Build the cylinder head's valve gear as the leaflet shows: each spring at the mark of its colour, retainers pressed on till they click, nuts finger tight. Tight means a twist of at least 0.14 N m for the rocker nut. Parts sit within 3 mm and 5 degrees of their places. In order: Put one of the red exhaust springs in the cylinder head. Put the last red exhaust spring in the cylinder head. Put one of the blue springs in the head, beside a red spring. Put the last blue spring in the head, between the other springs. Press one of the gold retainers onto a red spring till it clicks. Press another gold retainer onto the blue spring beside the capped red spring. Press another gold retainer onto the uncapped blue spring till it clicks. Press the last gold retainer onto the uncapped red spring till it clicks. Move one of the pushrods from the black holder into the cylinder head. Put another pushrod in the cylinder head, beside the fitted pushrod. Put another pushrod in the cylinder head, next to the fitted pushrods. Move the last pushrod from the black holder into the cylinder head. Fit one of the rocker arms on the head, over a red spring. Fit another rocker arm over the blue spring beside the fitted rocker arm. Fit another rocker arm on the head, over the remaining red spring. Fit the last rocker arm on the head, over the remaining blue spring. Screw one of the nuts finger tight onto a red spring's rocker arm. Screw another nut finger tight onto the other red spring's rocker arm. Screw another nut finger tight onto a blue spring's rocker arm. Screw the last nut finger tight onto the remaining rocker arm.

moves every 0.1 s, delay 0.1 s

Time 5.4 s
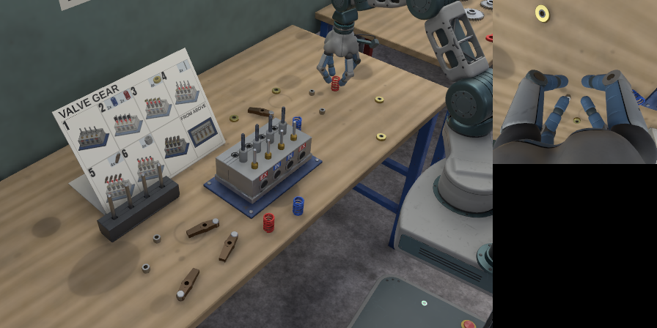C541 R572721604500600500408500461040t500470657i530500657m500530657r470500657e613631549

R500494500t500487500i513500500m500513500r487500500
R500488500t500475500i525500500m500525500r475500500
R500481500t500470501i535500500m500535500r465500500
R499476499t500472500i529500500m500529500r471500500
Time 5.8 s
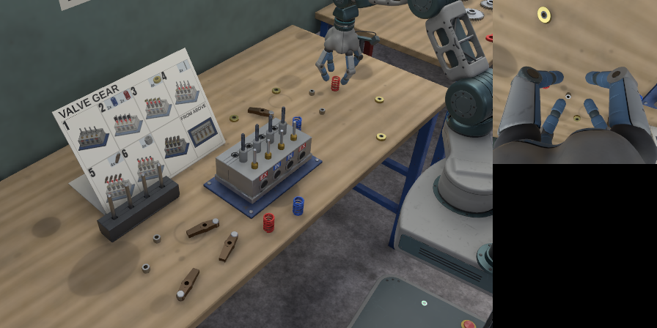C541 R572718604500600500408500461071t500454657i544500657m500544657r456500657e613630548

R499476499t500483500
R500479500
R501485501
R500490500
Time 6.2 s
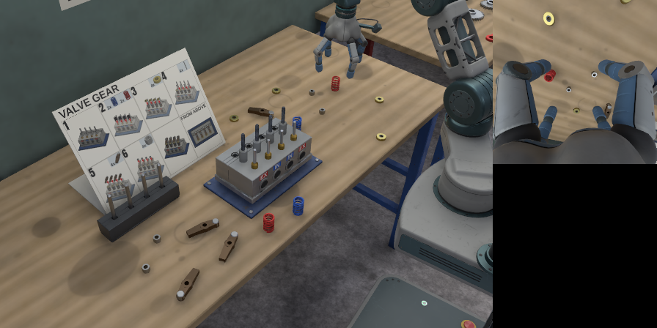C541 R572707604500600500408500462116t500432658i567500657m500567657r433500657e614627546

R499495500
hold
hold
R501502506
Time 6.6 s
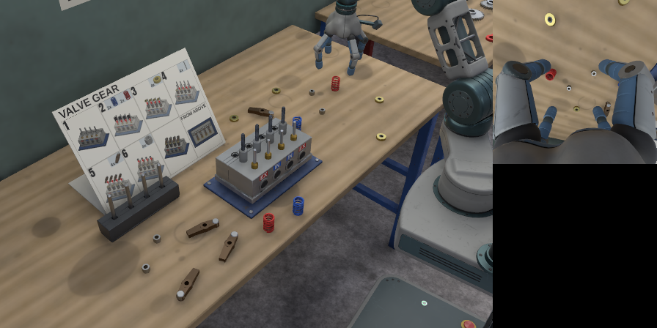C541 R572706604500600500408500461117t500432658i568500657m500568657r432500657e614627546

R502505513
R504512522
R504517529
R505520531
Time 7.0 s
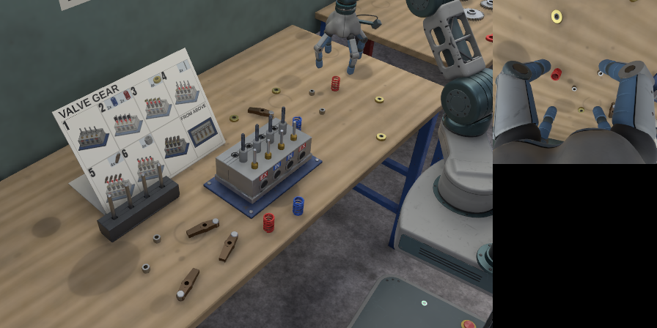C541 R574711612500600500408500461117t500432658i568500657m500568657r432500657e612633553

R504521529
R504518525
R502515519
R501512512
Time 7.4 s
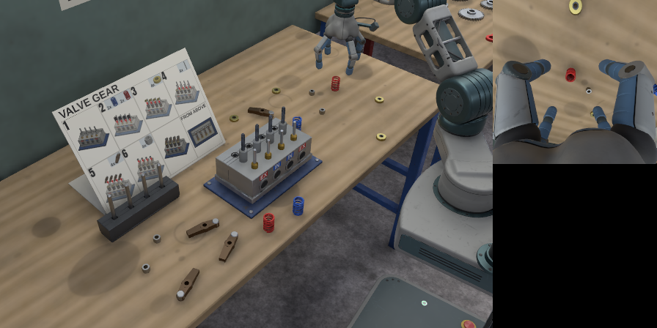C541 R575719623500600499408499461117t500432658i568500657m500568657r432500657e609641561

R501509506
R501505503
hold
hold
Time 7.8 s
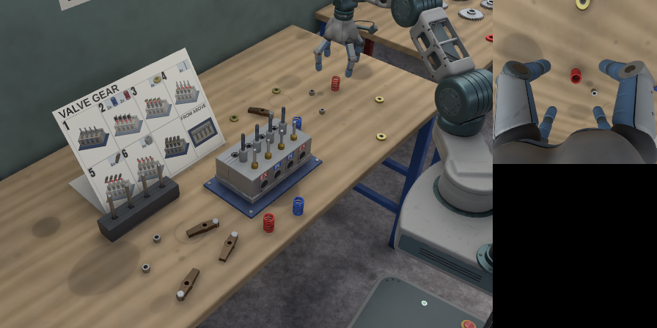C541 R575721625500600500408500461117t500432658i568500657m500568657r432500657e608643562

hold
R500506499t500511500i488500500m500488500r512500500
R500514499e501507503
R501521499t500511500i488500500m500488500r512500500
R501525499t500512500i488500500m500488500r512500500
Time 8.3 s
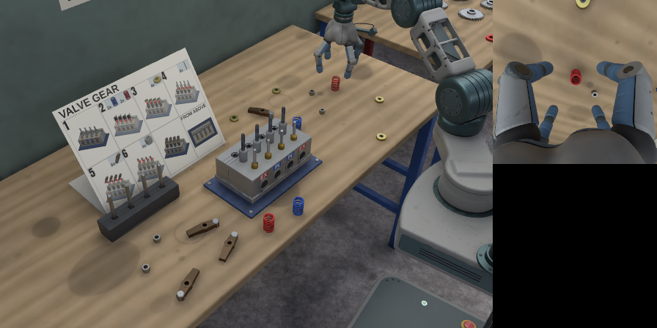C541 R575724625500600500408500461102t500440658i561500657m500561657r439500657e609644562

R501523499t500512500i488500500m500488500r512500500
R500519499t500512500i488500500m500488500r512500500
R500514500t500512500i488500500m500488500r512500500
R500510500t500503499i496500499m500496499r504500499
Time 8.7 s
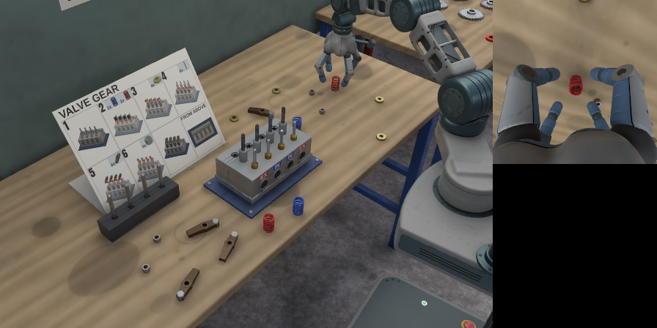C541 R576735624500600500408500461072t500455658i546500658m500546658r454500658e608648564

Rt500511497i485500496m500485496r515500496
R500501500t500503499i496500499m500496499r504500499
Rt500511497i485500496m500485496r515500496
Rt500498502i502500502m500502502r498500502
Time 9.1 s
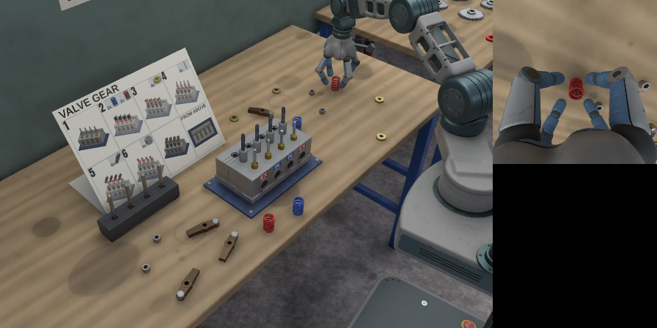C541 R576736625500600500408500461053t500463656i536500655m500536655r464500655e608649564

Rt500502500i496500500m500496500r504500500
Rt500500502i501500503m500501503r499500503
Rt500503501
Rt500503501i498500501m500498501r502500501
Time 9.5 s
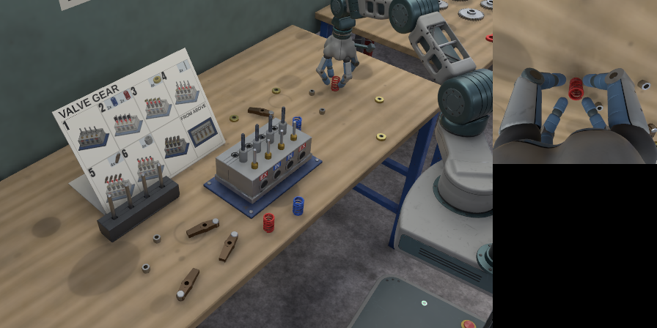C541 R576736625500600500408500461048t500466657i533500657m500533657r467500657e608649564

Rt500504500i496500500m500496500r504500500
Rt500505500i495500500m500495500r505500500
Rt500505500i495500500m500495500r505500500
Rt500505500i496500500m500496500r504500500
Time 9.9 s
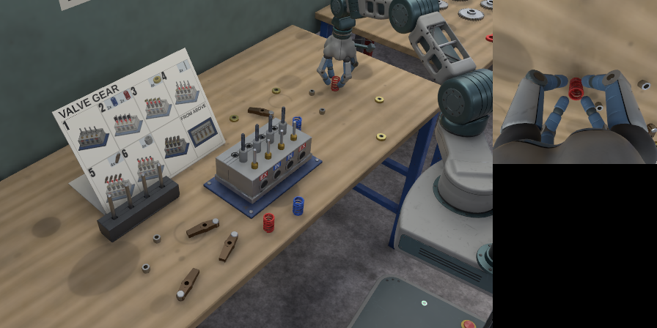C541 R576736625500600500408500461040t500471657i529500657m500529657r471500657e608649564

Rt500505500i495500500m500495500r505500500
Rt500505500i495500500m500495500r505500500
Rt500505500
Rt500505500i495500500m500495500r505500500
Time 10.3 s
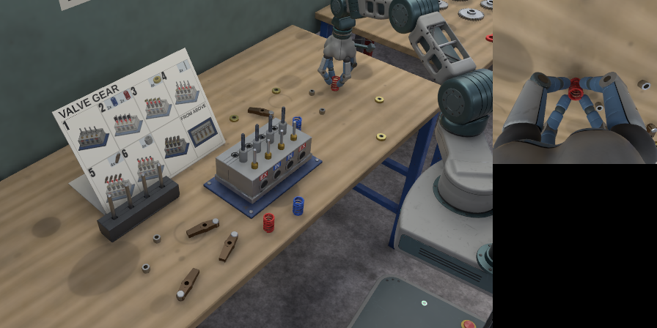C541 R576736625500600500408500461029t500476657i524500657m500524657r476500657e608649564

Rt500503500i498500500m500499500r505500500
Rt500501500r501500500
Rt500505498i493500497m500493497r506500497
Rt500508496i487500494m500487494r511500494
Ri488500495m500488495
Ri489500495r510500495
hold
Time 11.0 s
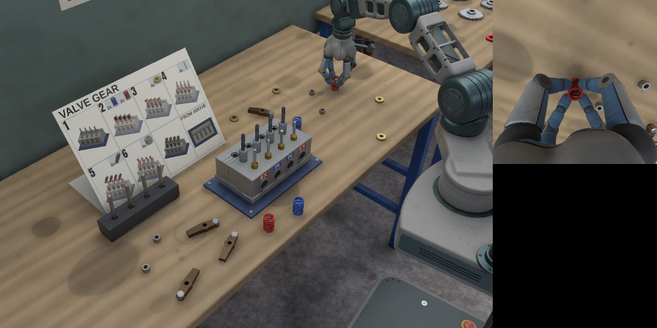C541 R576737625500600500408500461024t500479657i522500657m500522657r479500657e608649564

Rr509500496
hold
R500498500
R500491499
R499483497
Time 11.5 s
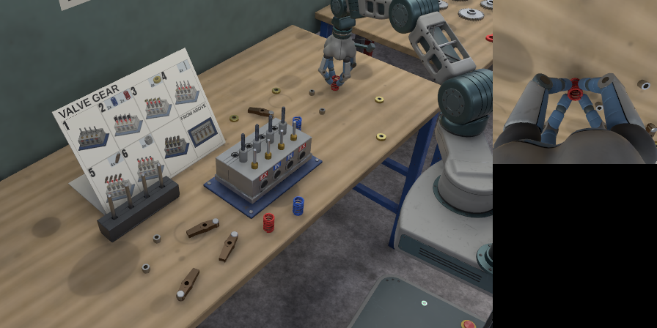C541 R576736625500600500408500461024t500479657i522500657m500522657r479500657e608648564

R494476487
R489472477
R485470467
R483472461i488500494m500488494r511500495
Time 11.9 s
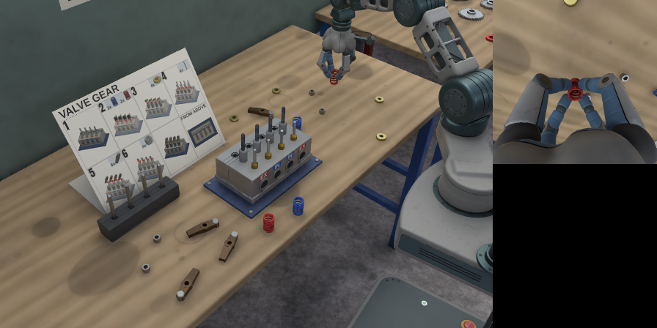C541 R571724615499600501408500461024t500479657i522500657m500522657r479500657e609638556

R482474457t500508496i486500493m500486493r512500494
R481475456t500509496i485500493m500485493r514500494e502480474
R480476456r514500493
R481477456
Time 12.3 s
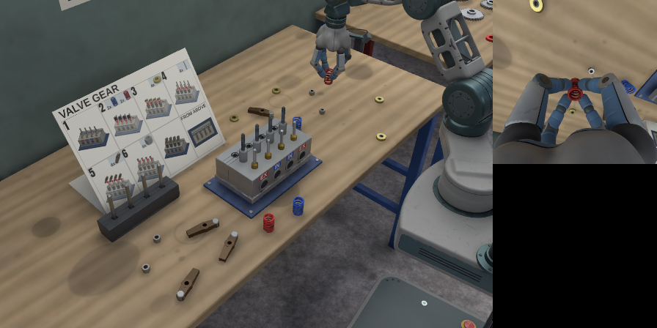C541 R564714599500600501408500461024t500479657i522500657m500522657r479500657e610630547

R480478456
R479478455
R480479455
R480480455
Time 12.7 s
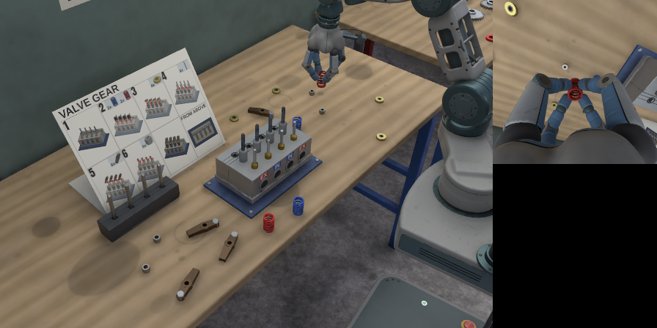C541 R556704580499600501408500462024t500479657i522500657m500522657r479500657e610623536

R480480455
R480481455
R480482455
R479483454
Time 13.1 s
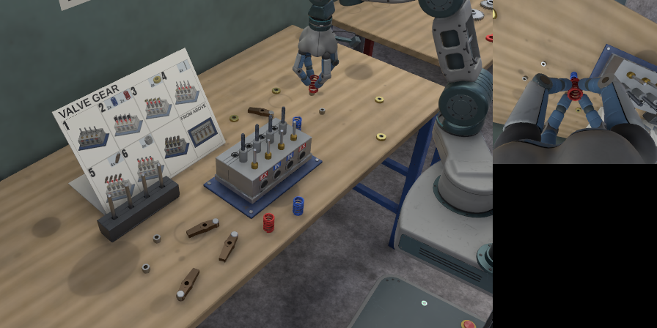C541 R548696560499600501408500462024t500479657i522500657m500522657r479500657e610618526

R479484453
R479486454
R480491456
R482496459e490502492
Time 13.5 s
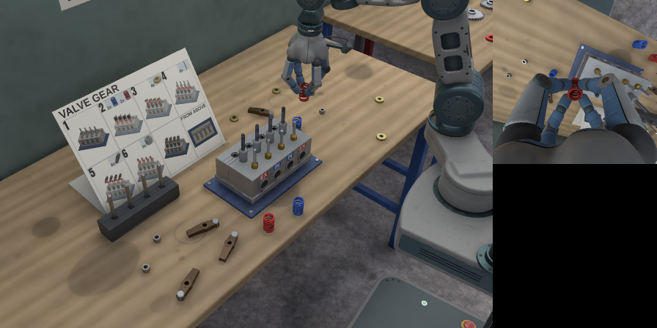C541 R539689540500600501408500462024t500479657i521500657m500522657r479500657e608615519

R486505468
R491513478
R494515488
R498512496
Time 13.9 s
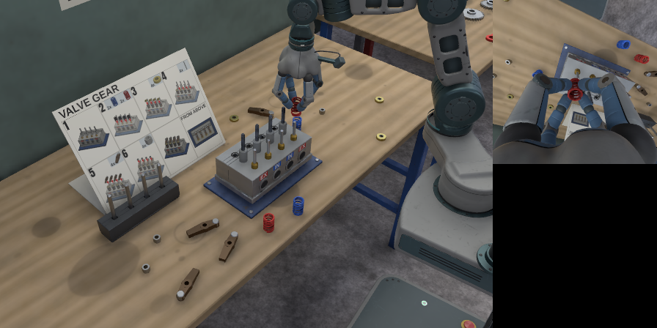C541 R533693527500600500408500462024t500479657i521500657m500522657r479500657e604616515

R501507500
R500502501
hold
hold
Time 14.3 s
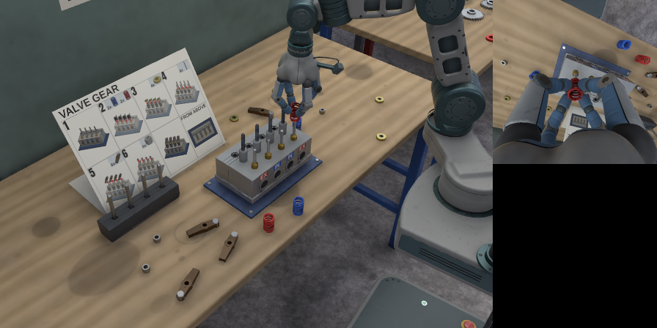C541 R533695527500600500408500461024t500479657i521500657m500522657r479500657e603616516

hold
R501507501
R501515501
R501520501
R501521501
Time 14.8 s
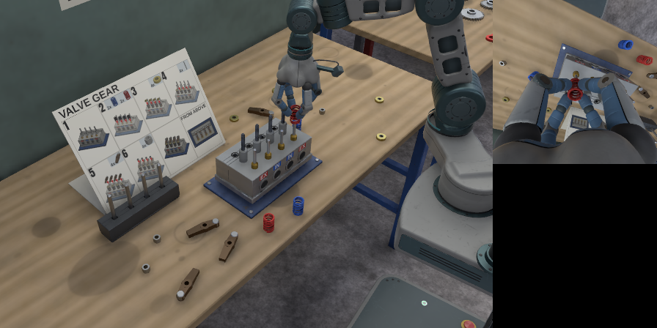C541 R533698527500600500408500461024t500479657i521500657m500522657r479500657e603617516

R501520501
R501517500
R501513500
R500510500
